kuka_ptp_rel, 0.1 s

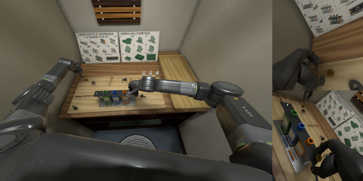R joints 69 18 -93 104 -141 61 -127, 411 81 153, 1 1 -100, 74 68 1, 37, tips 15 24 125, 24 71 126, 8 80 127, -10 40 66, -22 39 59. L joints 49 49 -44 47 44 -48 32, 573 588 101, 0 0 -100, -82 -57 0, 42, tips 15 -18 124, 24 -75 125, 6 -75 125, -10 -40 66, -21 -39 60. Torso joints 370. Base. Camera 64 16 691, 56 8 -82, 15 -99 0

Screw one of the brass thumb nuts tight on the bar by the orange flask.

R: PTP_REL {A1 0.46, A2 -2.04, A3 0.14, A4 -3.41, A5 1.27, A6 -0.85, A7 -1.32}
R: GRIP(32.6)
R: SET_middle({middle_x 0.1, middle_y -1.1, middle_z 0.0})
L: PTP_REL {A1 0.06, A2 -0.08, A3 0.01, A4 -0.28, A5 0.11, A6 0.11, A7 -0.20}
L: GRIP(42.5)
SET_base({forward -0.2, left 0.3, turn_left -0.02})
